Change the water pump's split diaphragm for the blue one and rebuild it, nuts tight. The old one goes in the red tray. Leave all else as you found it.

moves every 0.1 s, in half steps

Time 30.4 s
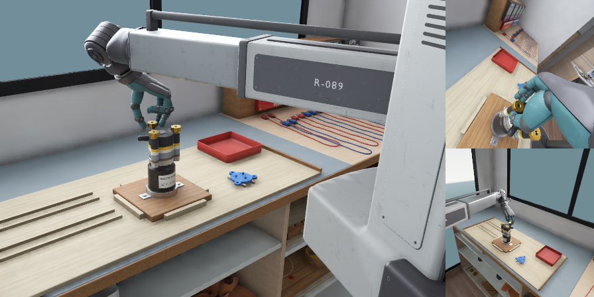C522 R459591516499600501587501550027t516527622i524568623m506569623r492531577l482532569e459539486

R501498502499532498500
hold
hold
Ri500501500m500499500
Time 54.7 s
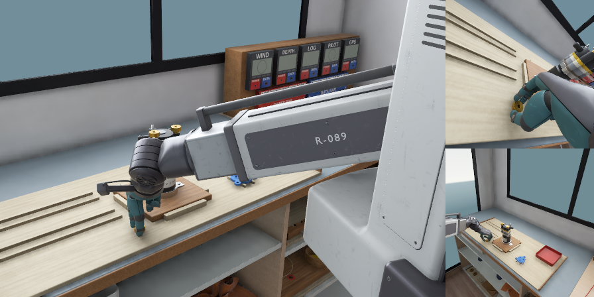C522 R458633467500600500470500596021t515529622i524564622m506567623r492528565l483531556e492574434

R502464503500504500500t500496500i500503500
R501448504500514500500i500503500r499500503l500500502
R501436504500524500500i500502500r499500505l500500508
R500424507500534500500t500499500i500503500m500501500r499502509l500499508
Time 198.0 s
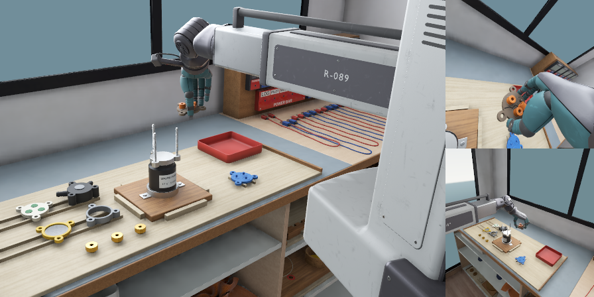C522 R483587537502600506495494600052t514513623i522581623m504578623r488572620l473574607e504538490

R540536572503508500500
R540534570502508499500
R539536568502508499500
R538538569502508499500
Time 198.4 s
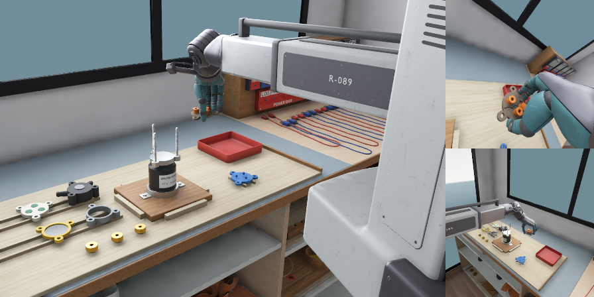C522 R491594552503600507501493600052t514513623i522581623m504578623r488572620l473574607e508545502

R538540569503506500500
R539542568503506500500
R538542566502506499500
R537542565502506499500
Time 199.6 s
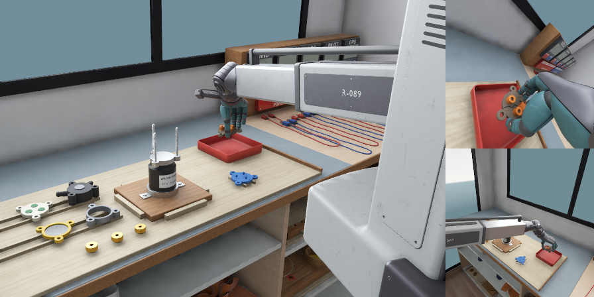C522 R509619586505599509511490599051t516513623i522581623m504578623r488572620l473574607e519566532

R511522515500502500500t500517496m500494499
R506518508
R501514504
R501510502
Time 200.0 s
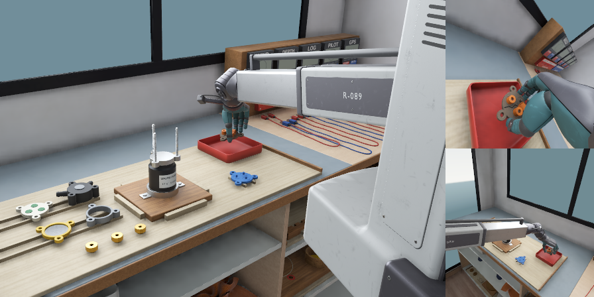C522 R510623588505599509512491599051t516513623i522581623m504578623r488572620l473574607e519570535

hold
R501502502
hold
hold
hold
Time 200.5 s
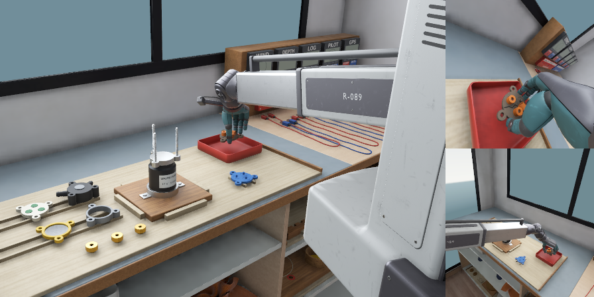C522 R510624588505599509512490599051t516513623i522581623m504578623r488572620l473574607e519571535

R502506499
R503512500
R501514502
R501516502498500501500t499517496
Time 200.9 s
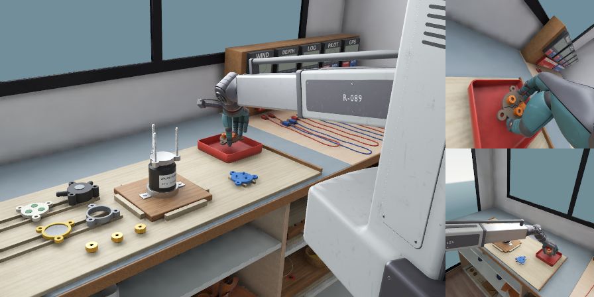C522 R510626588505599509512491599051t516513623i522581623m504578623r488572620l473574607e519572535

R501516502495500504500
R504516502495500504500
R504516502495500504500
R502516503495500504500
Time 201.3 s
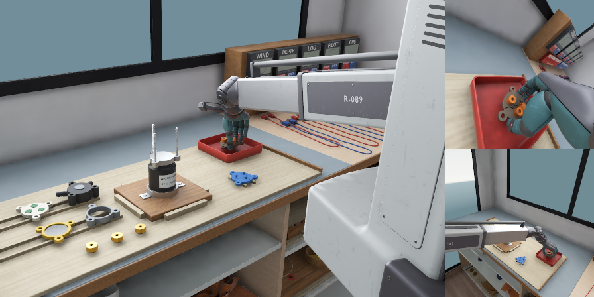C522 R510630588503600505512494599051t514513622i522581623m504579623r488572620l473574607e520575536

R502516503495500504500
R503516500495500504500
R503514500t502517497i499485499
R503510500497500500500
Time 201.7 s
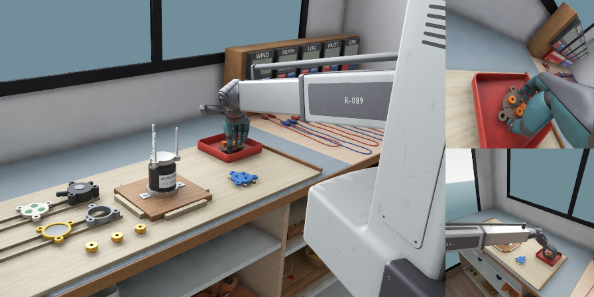C522 R510633588501600503512497599051t514513622i521581623m504578623r488572620l473574607e521577538

R501506502
R501506502
hold
hold
Rt501509499i499492500m500497500
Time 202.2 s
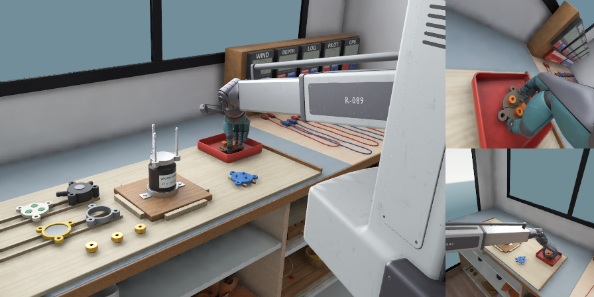C522 R510633588501600502512498599051t514513622i521582623m504579623r488572620l473574607e521577538

Rt499500500i501500500m500501500
Rt500499500i500501500r500501500l500501500
Rt500499500
R500502500t500498500i499500500m500500499r500502500l500502500
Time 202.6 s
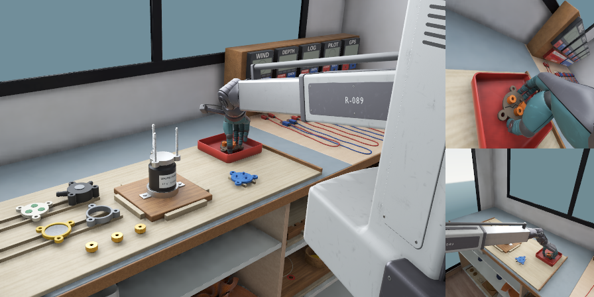C522 R510633588501600502512498599054t514513622i521584623m504581623r488573620l473575607e521577538

R500496500t500498500m500501500r500502500l500502500
R501486502t500494500i500504500m500505500r500506500l500505499
R503474500501500502500t501492499i500508499m500509500r500511500l500509498
R503470500498500501500r500514500l500512497
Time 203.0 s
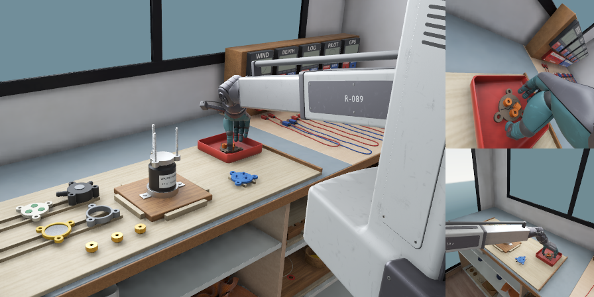C522 R510629588501600502512498599067t515506622i521590623m504587623r488581620l473582606e521574538

R501470502497500502500t500497500i500503500r500512500l500510497
R501476502497500502500i500499500
R501482502t500501500l500503499
Rl500500501
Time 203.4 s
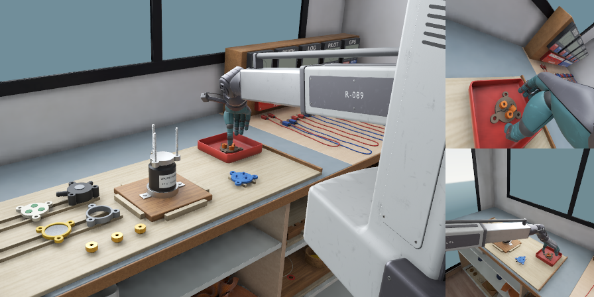C522 R510625588500600500512500599070t515505622i521590622m504590623r488590620l472590604e522569539

hold
Rl500501500
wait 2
Rt500498501i499502500m500496499r500499500
Rt500494501i498507499m500485497r500485498l500495502
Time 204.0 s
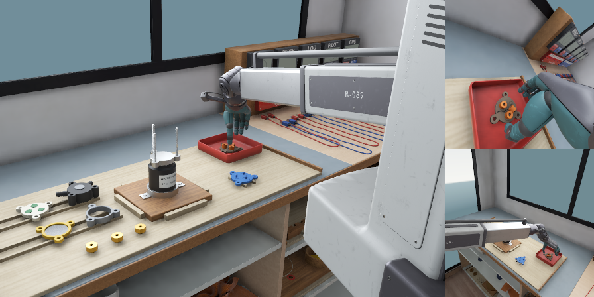C522 R510625588500600500512500599070t515504622i521591622m504587623r488590620l472591604e522569539

Rt500489500i496511497m501459481r501461488l502475502
Rt500488500i495511497m502457474r502450472l507452489
Rt500490499m504468474r503458464l509450470
Rm503485482r503478470l505467468
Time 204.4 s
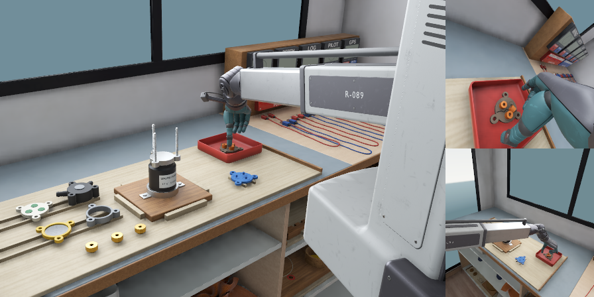C522 R510625588500600500512500599066t515491622i516602619m506542596r490535590l479538588e522569539

Rt500498500m501492490r501492484l504487476
Rm500496493r501499495l502498490
Rt500503500i500499500r500499497l502499495
R501500502500494500500t500507500i500495502
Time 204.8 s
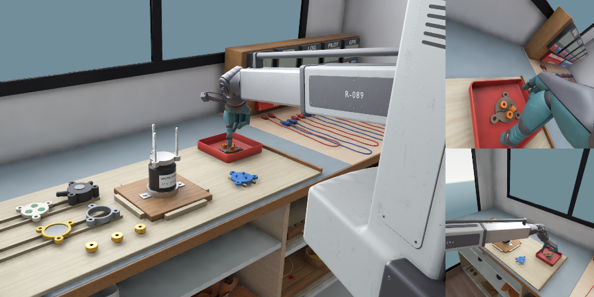C522 R510625588500600500512500599063t515491622i515602619m506537588r491532579l481532571e522569539

R501500502500488500500t500509500i500492502l501500499
R504500502500480500500t500510500i500491503r500500499
R504502502498472501500t500511500i500492502
R503502500498470501500t500511500i500493502
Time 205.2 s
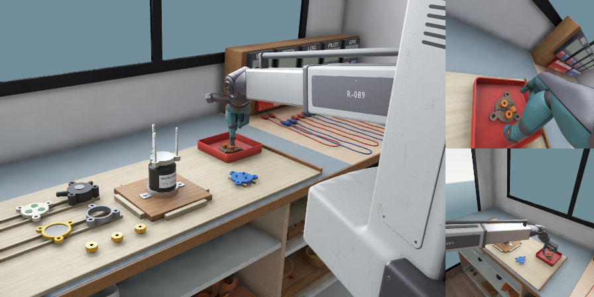C522 R510625588500600500495500600045t515504622i515592622m506536587r491531578l482532571e525569539

R503502500500470500500t500511500i500492501
R501502502500468500500t500508500i499491501
R502502503498468501500t500506500i499490501
R504502502498470501500t500505500i500489501
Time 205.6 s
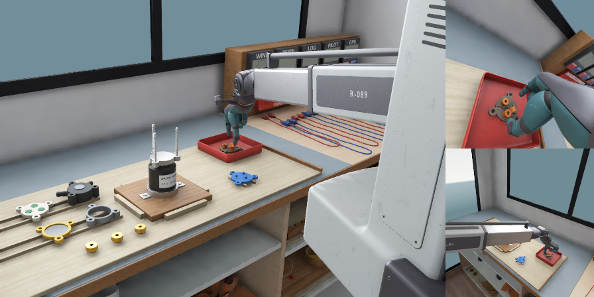C522 R511625589500600500473500596030t515514622i515581623m506536587r491531578l482532571e531570541

R504502502500470500500t500504500i500488500
R501502502500470500500t500505500i500493500
R501502502498468501500t500506500i500496500
R501500502498468501500t500507500i500495500
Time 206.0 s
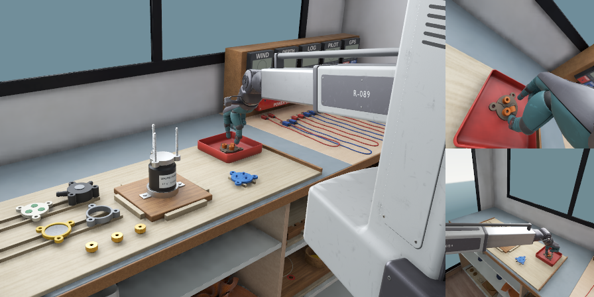C522 R511626589500600500452500588019t515520622i515572623m506536587r491531578l482532571e536570544

R501500502500468500500t500507500i500493500
R503502500500470500500t500508500
R504502502498470501500t500505500
R502502503498468501500t500505500
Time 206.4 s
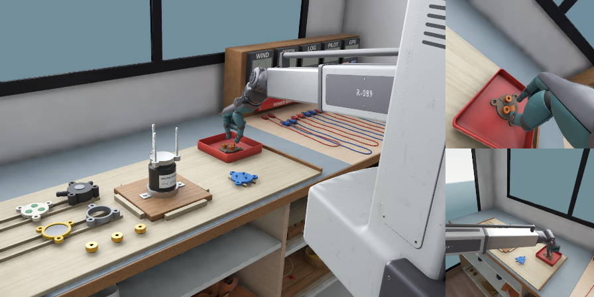C522 R511626589500600500433500575008t515528622i515566623m506536587r491531578l482532571e540570548

R501502502500468500500t501504498i501494499m500500499r500500499l501500500
R503502500500470500500t500502500i500499500
R504502502498472501500i500501500
R502500503498476501500
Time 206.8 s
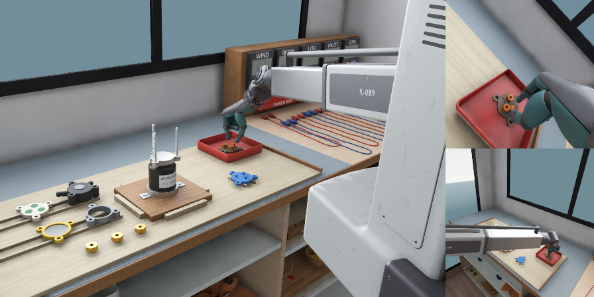C522 R511626589500600500419500558005t515530622i515564623m506536586r491531578l482532570e543571553

R501500502500482500500
hold
hold
R501500502498500501500
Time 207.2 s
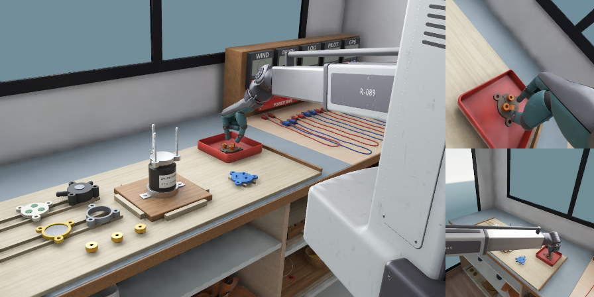C522 R511626589500600500416500554006t515530622i515565623m506536586r491531578l482532570e544571554

hold
hold
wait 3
R502500499
hold
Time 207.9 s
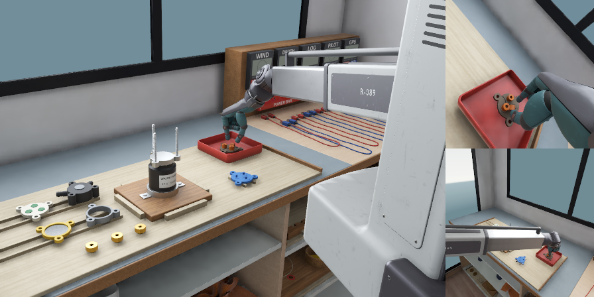C522 R511626589500600500416500554006t515530622i515565623m506536586r491531578l482532570e544571555

R500500500
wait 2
R500508500500502500500
R498514501
R498516501500504500500m500500501
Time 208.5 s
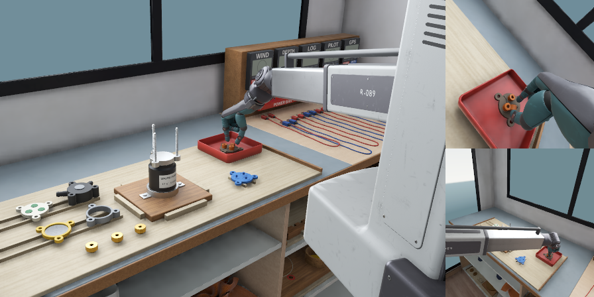C522 R511628589500600500416500554006t515530622i515565623m506536586r491531578l482532570e544572555

R500516500
R502514499
R500512500
R501508502
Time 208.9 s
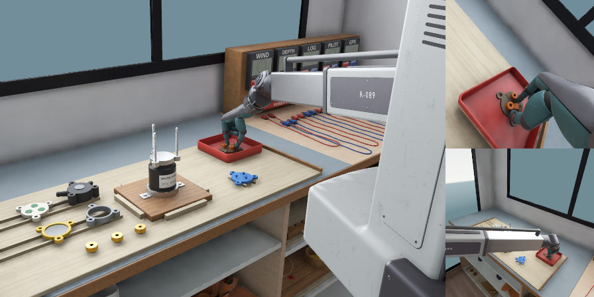C522 R511631589500600500417500555006t515530622i515565623m506536587r491531578l482532570e543575554

R501504502
hold
Rt500500499
hold
Rt499500499
Rt499500500
hold
Ri500498500
Rt500504500i501495499
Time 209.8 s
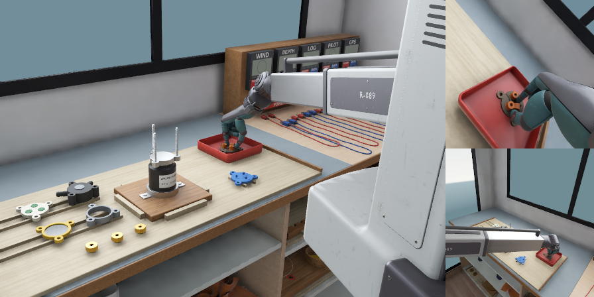C522 R511631589500600500417500555005t515530622i515564623m506536587r491531578l482532570e543575554

hold
hold
Rt500504500i499503500
Ri499504501
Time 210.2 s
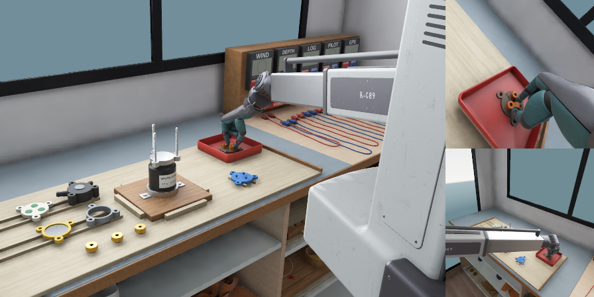C522 R511631589500600500417500555000t515535622i516562622m506536587r491531578l482532570e543575554

Rt500503500i499504501
Rt500504500
Ri500498500
R500498500t500504500i501496499
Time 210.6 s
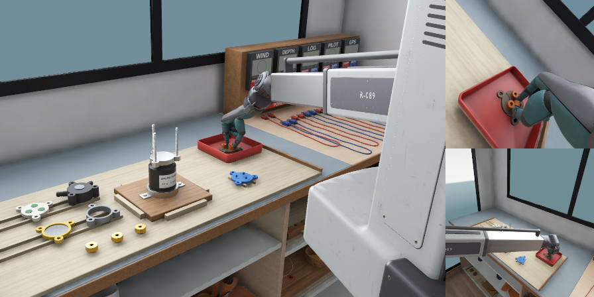C522 R511631589500600500417500555000t515538622i515564622m506536587r491531578l482532570e543575554

R500494500i501495499
R501486502t500499500i500501500
R503476498t500503498i500498500m500499498
R511464487500502500500t501508496i501494499m500498496r500499496l501499497
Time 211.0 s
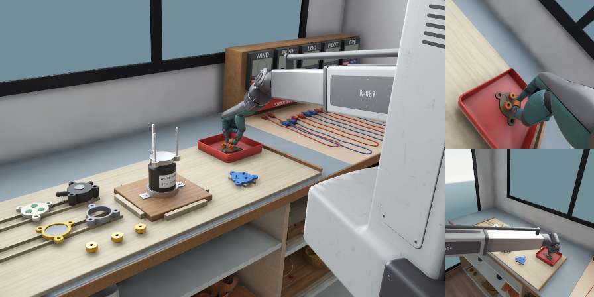C522 R511627588500600500417500555000t515539621i516563622m506536587r491531578l482532570e544573554

R520458473i501492499m500498496l502499496
R536464454500506500500i501492498m500498496r500499496
R548478436500508500500t501507498m500498496r500499496l502500496
R555490426500510500500t501508497m501498496r500499496l501499496
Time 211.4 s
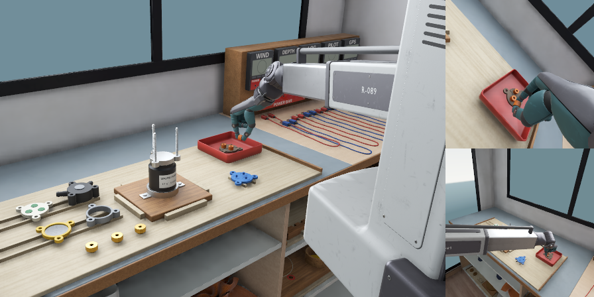C522 R519621578500600500419500559000t516539621i516561622m506534582r492530573l483531565e549566543

R557498425500512500500m501498496r500499496l501499496
R557506425500512500500m501499496r500499496l501499496
R553512427499512498500m500499496r500499496l501500497
R552518428497510500500m500499496r500499496l501500497
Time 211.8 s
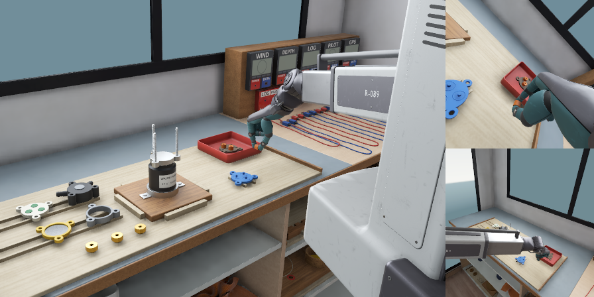C522 R531622562500600500425500566000t516539621i516561622m507533579r492529569l483530560e559566525

R550526432498508501500t500508498m500499496r500499496
R540530449500506500500m500499496r500500496l500501498
R527532468499504498500m500499496r500500496
R512526486m500499496l500501499
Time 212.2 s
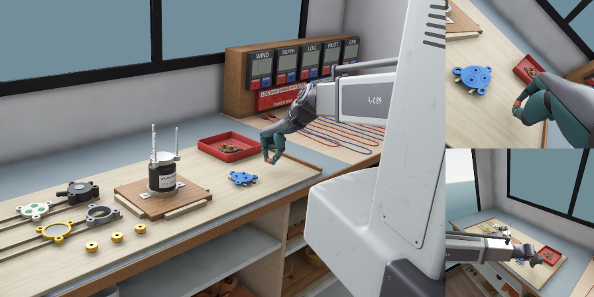C522 R538629552500600500428500569000t515540622i516561622m507532575r492528566l483531557e566571513

R502520496
Rt501508497m500500497r500500497
R500504503
R501500502
Rm500500498
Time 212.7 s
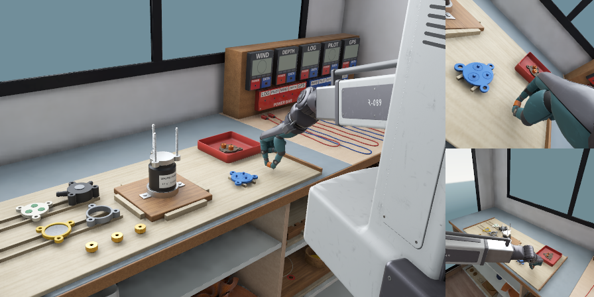C522 R538630551500600500428500569000t515540622i516561622m507532571r492528564l483531556e566573512

hold
hold
R500506503
R500510503
R501512502
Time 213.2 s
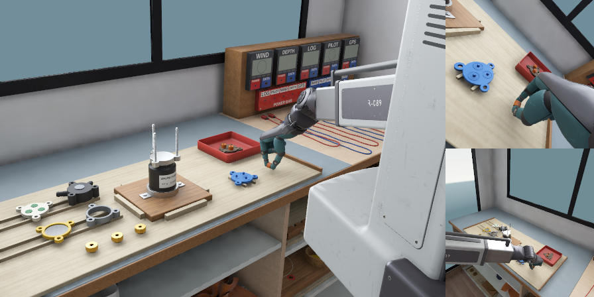C522 R538631552500600500428500569000t515540622i516561622m507532570r492528564l483531556e566574513

R500512500
R500512500
R501510502
R501508502
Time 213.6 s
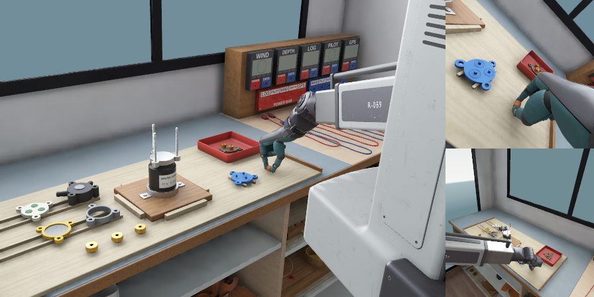C522 R538634552500600500428500569000t515540622i516561622m507532570r492528564l483531556e566576513

hold
hold
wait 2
Rt500504498i500496499r500500499
Rt500501500i500501500r500500501
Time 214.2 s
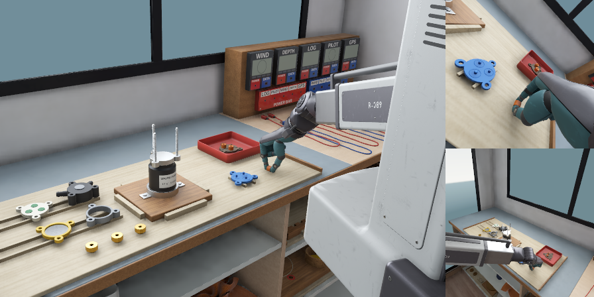C522 R538634551500600500428500569000t515540621i516561622m507532570r492528564l483531556e566576513

Rt500499500r499500500
Rr500500499
Rt500498500i500501500r500500499
Rt500498500
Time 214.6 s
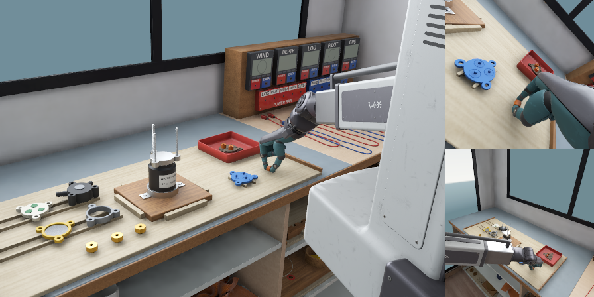C522 R538634552500600500428500569000t515540621i516563622m507532570r492528564l483531557e566576513

R501500502t500494500i500504500
R501494502t500493501i500504500
R501482502500504500500i500502500
R500474500500510500500t500494501i500503501m500501508r500500503l500500506
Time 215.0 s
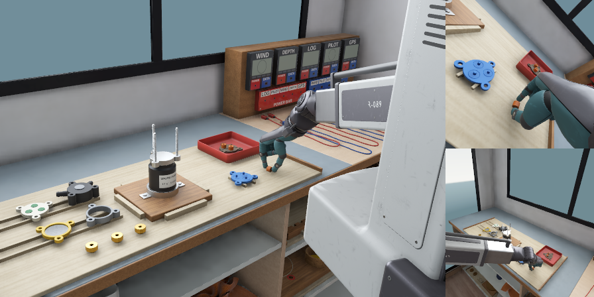C522 R538632552500600500429500570001t515534621i516567622m507532570r492528564l483531557e566574512

R498478501500528500500t500493501i500503501m500501506r499502509l500500505
R500484503500544500500i499503500m499502511l499501510
R501488502500552500500i499501500r499501504l500500505
R501490502502554499500i499500500m500502506r500501506l499501505
